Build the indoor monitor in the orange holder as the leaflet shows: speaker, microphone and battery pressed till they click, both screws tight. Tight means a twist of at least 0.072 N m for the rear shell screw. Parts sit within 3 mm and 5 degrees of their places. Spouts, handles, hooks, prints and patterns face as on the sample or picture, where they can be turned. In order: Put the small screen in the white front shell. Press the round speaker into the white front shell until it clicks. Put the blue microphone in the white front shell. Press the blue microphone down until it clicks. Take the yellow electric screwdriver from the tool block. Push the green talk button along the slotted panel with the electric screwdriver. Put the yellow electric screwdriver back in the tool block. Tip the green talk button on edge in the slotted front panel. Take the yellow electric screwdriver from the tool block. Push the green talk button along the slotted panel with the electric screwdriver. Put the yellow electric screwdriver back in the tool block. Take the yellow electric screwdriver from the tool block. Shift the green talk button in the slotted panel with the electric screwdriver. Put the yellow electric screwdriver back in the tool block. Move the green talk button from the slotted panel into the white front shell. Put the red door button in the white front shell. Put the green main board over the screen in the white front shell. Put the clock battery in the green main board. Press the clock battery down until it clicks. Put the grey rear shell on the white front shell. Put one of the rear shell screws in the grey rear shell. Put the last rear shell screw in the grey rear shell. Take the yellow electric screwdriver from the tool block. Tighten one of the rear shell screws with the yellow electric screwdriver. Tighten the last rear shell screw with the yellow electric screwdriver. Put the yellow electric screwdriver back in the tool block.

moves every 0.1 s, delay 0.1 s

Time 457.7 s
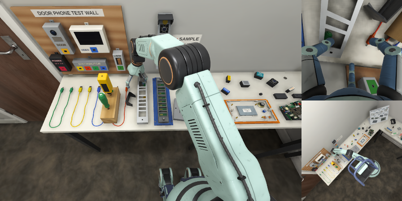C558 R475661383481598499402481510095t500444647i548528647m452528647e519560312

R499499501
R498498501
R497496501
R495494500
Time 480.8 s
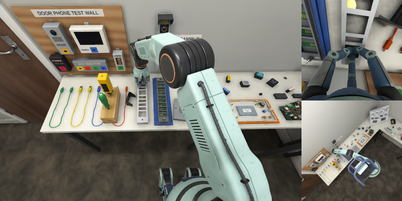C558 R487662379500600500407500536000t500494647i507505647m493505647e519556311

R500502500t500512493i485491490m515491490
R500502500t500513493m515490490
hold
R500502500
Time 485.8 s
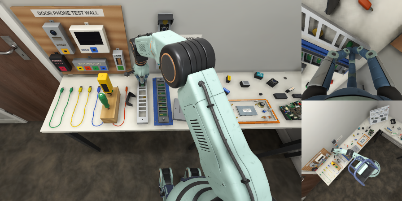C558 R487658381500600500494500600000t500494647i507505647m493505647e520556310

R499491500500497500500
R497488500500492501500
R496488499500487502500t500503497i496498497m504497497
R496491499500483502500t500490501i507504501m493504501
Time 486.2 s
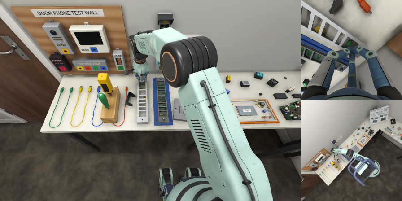C558 R486654381498600500482500598000t500494647i507505647m493505647e520553309

R495495500501482502500t500471503i527516503m472516503
R495498500501482503500t500456501i537521501m464521501
R495500500501482503500t500466499i534520498m465520498
R495500500501482502500t500476497i521512497m479512497
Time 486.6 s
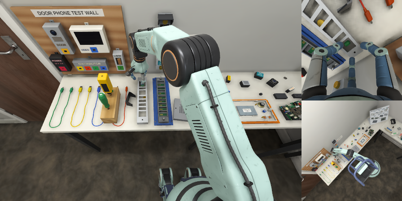C558 R484652381494600500456497590075t500454649i539523649m462523649e520552309

R495500500501482502500t500489498i510505498
R495500500501482502500m496501499
R495501500501482503500t500499500
R495500499501482503500m500499500
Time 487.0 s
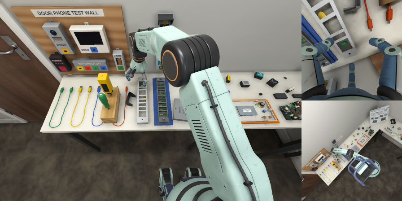C558 R482652381491600500436495577097t500443647i548528647m451529647e520553309

R495500500502482502500
R495500500502482502500
R495500500502483503500
R495500500502483503500
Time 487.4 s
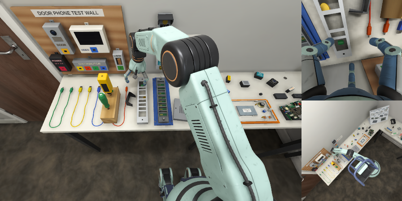C558 R479652380488599499418490556096t500444647i549528647m452528647e520553309

R495500499503482502500
R495501499503482502500
R495501500503483502500
R495503500503483503500
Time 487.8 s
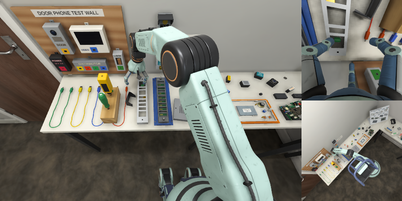C558 R477653380484599500406485529096t500444647i549528647m452528647e520553309

R495504500502483503500
R497507500502488502500
R498508500502493501500
R499506499501496500500
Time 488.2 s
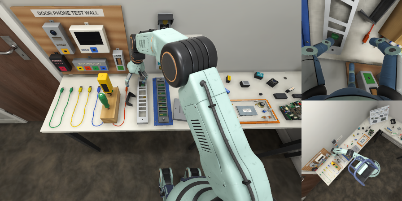C558 R475655380481598499402481510096t500444647i549528647m452528647e520555310

hold
hold
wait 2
R500502501
R501505501500499500500
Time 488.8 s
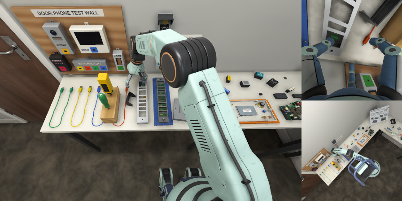C558 R475656380481598499402481509096t500444647i549528647m452528647e520555310

R501507501
R501506500
R500505500
R500504500
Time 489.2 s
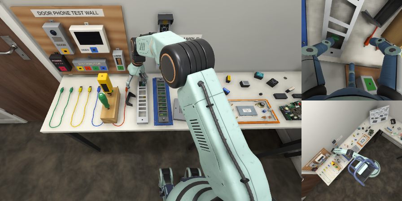C558 R475658380481598499402481508096t500444647i549528647m452528647e520556311

R500503500
R500502500
hold
R499501500
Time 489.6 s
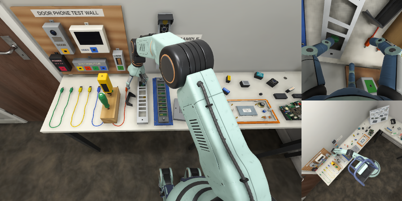C558 R475660380481598499402481508096t500444647i549528647m452528647e519557311

R498501500
R497500500
R496500499
R496500499
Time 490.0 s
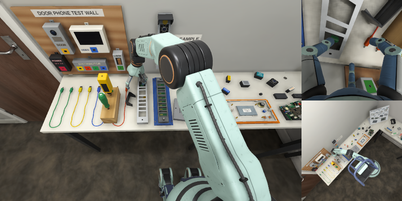C558 R474660380481598499402481508096t500444647i549528647m452528647e519558311

R495500500
R495500500
R496500500
R497500500
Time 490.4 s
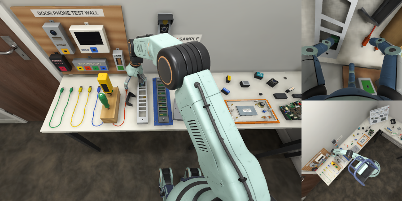C558 R472660380481598499402481508096t500444647i549528647m452528647e518558311

R497500500
R497500500
hold
R499500500
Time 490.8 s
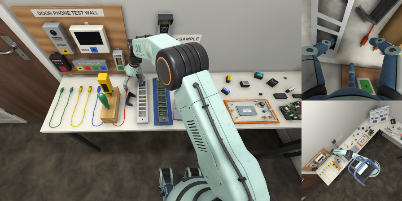C558 R471660380481598499402481508096t500444647i549528647m452528647e517559311

hold
R500499500
hold
R500498500
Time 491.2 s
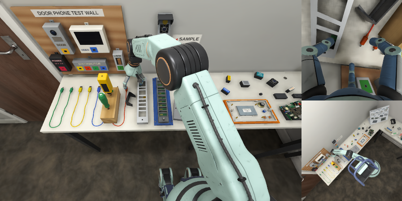C558 R471659380481598499402481508096t500444647i549528647m452528647e517559311

hold
hold
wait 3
R501501500
R501502499
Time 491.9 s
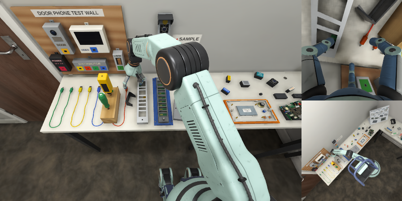C558 R471659380481598499402481508096t500444647i549528647m452528647e517559311

hold
R500501500
R501501500
hold
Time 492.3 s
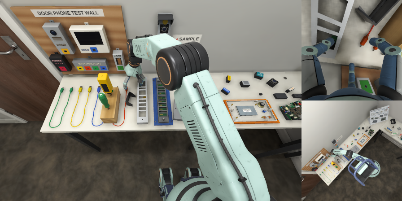C558 R471660380481598499402481508096t500444647i549528647m452528647e517558311

R502500500
R502500501
R502500501
R502501500
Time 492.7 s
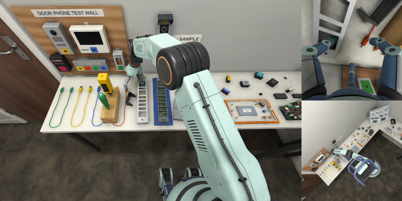C558 R472660380481598499402481508096t500444647i549528647m452528647e518558311

R502501500t500500499
R502501500
hold
R501501500
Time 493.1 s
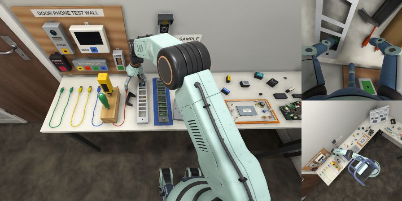C558 R473660380481598499402481508096t500444646i549528647m452528647e518558311

R501501500
R501502500
R501502500
R501503500
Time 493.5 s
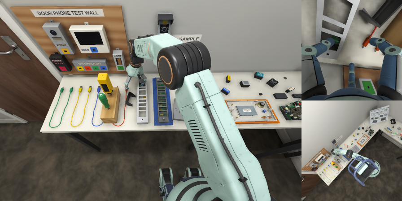C558 R473660380481598499402481508096t500445646i549528647m452528647e518558311

R501503500t500499501
R502503500
R502504500
Rt500498501
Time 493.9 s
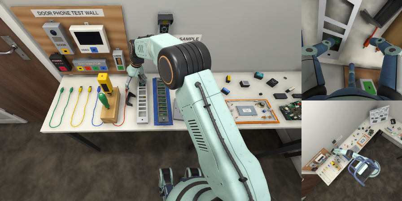C558 R474661380482598499402482508095t500445646i549528647m452528647e518558311

R501503500
R502502500t500498501
R502500500t500499500
R500497500
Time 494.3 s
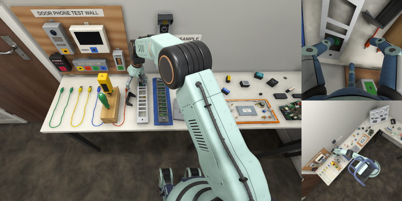C558 R475660380482598499402482508097t500442647i549528647m452528647e519558311

R499493500
R499492500t500501500
R499495500
R499498500
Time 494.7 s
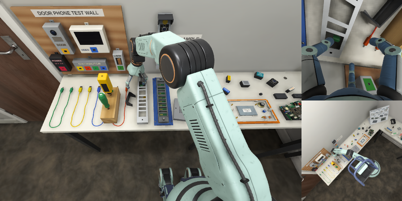C558 R475658380481598499402481508096t500443647i549528647m452528647e519556311

hold
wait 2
R499502500
R499504500
R499504499
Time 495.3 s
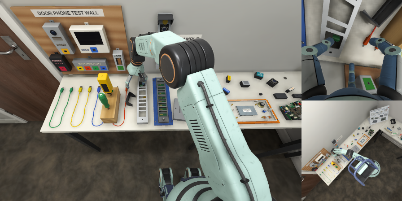C558 R474658380481598499402481508096t500443647i549528647m452528647e519557311

R499503499
R499503500
hold
R499501500
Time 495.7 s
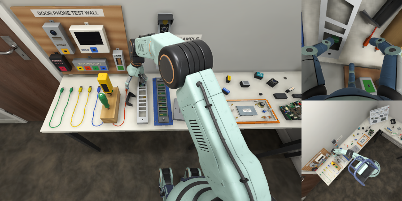C558 R474660380481598499402481508096t500443647i549528647m452528647e519557311

R498500500
R497500500
R497500500
R497500500
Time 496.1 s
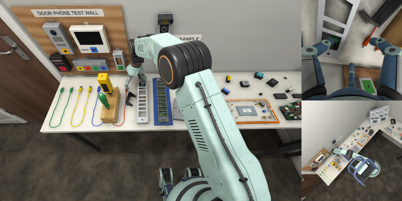C558 R473660380481598499402481508096t500443647i549528647m452528647e518558311

R496500500
R496500500
R497500500
hold
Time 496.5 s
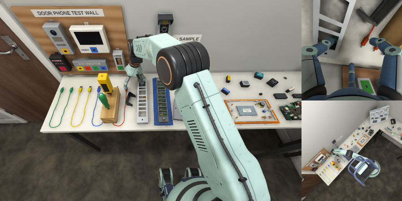C558 R471660380481598499402481508096t500443647i549528647m452528647e517558311

R499500500
hold
R500499500
R501499500
R502499500
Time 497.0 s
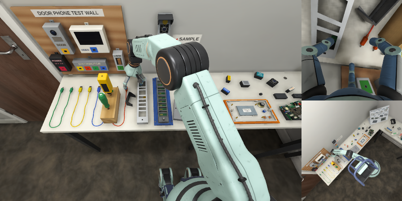C558 R471659380481598499402481508096t500443647i549528647m452528647e517558311

hold
R501501500
hold
R500501500
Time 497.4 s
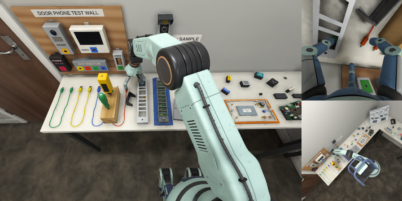C558 R472660380481598499402481508096t500443647i549528647m452528647e518558311

hold
R501501500
R502500500
R502500500
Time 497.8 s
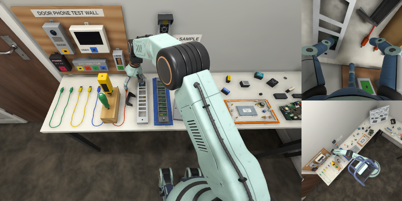C558 R472660380481598499402481508096t500444647i549528647m452528647e518558311

R502500500
R502501500
hold
hold
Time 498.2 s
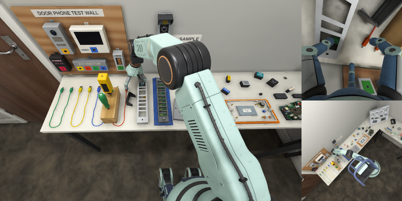C558 R473660380481598499402481508096t500444647i549528647m452528647e518558311

R500500500
hold
hold
R501500500
R502500500
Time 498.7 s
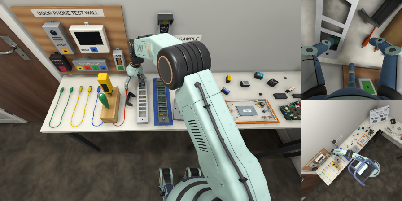C558 R473660380481598499402481508096t500444647i549528647m452528647e518558311

R502501500
hold
R501501500
hold
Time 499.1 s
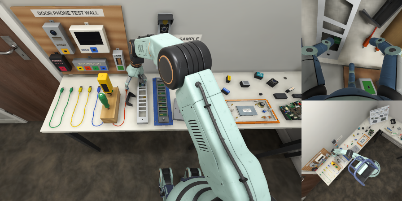C558 R473660380481598499402481508096t500444647i549528647m452528647e518558311

R501501500
R501501500
hold
hold
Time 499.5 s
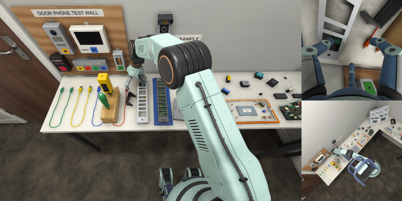C558 R474661380481598499402481508096t500444647i549528647m452528647e519558311

hold
R500499500500499500500
R499497500500498500500
R498496500500498500500
R497496499500497500500
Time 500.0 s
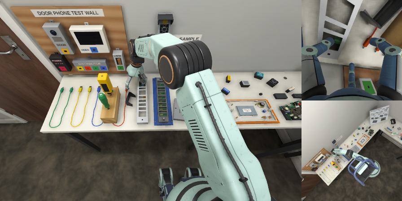C558 R474660380481598499402481506096t500444647i549528647m452528647e519558311

R495498498500496500500
R494500498500496500500
hold
R499501500
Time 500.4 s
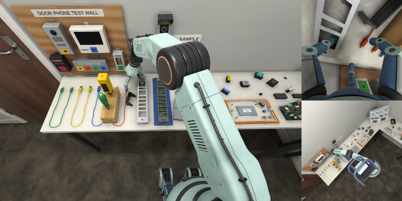C558 R472659379481598498402481501096t500444647i549528647m452528647e518558311

R500502500
hold
R499501501500502500500
R499500502500504500500
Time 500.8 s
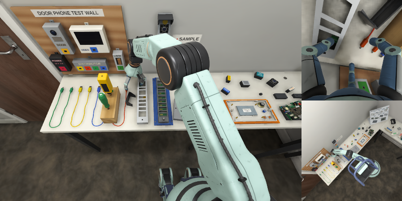C558 R472660379481598498402481501096t500444647i549528647m452528647e517558311

R499500502500505500500
R499500502500506500500
hold
R500499501
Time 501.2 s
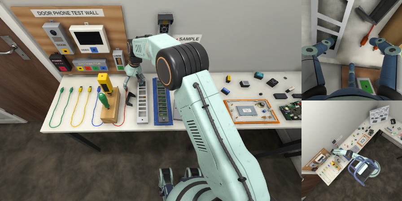C558 R471660380481598499402481509096t500444647i549528647m452528647e517559311

R501499500
R502499500500499500500
hold
R501500500500499500500
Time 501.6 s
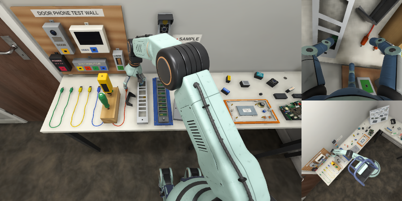C558 R472659380481598499402481508096t500444647i549528647m452528647e517558311

R500501500
R500502500
hold
R501500500
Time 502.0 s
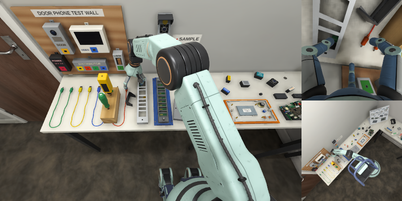C558 R472660380481598499402481508096t500444647i549528647m452528647e517559311

R502500500
R502501500
R502501500
R502500500
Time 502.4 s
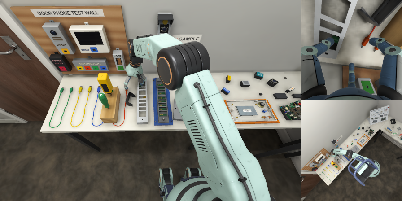C558 R472660380481598499402481508096t500444647i549528647m452528647e518558311

R502500500
R502501500
hold
R501501500
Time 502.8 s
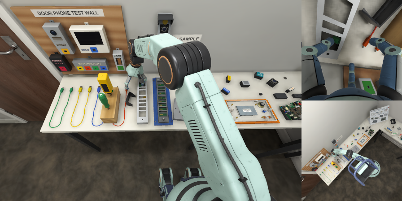C558 R473660380481598499402481508096t500444647i549528647m452528647e518558311

hold
R500502500
R500502500t500501500
R500503500t500501499
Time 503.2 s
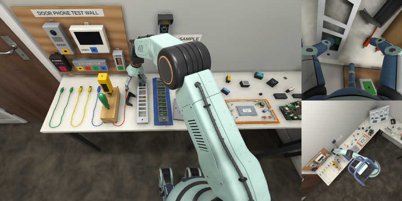C558 R473660380481598499402481508096t500444647i549528647m452528647e518558311

R500503500
R500503500
R500503500
R500503500
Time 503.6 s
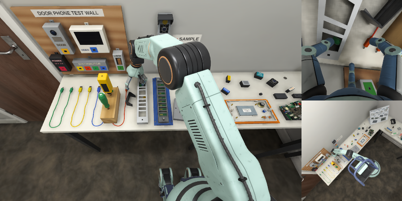C558 R474661380481598499402482508096t500444646i549528647m452528647e518559311

R500504500t500501501
hold
hold
hold
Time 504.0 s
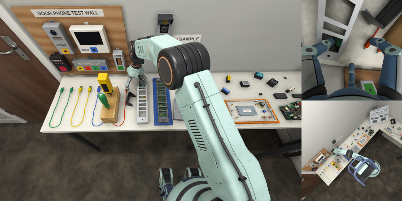C558 R474662380481598499402481508096t500444647i549528647m452528647e518559311

hold
hold
Rt500499500
hold
hold
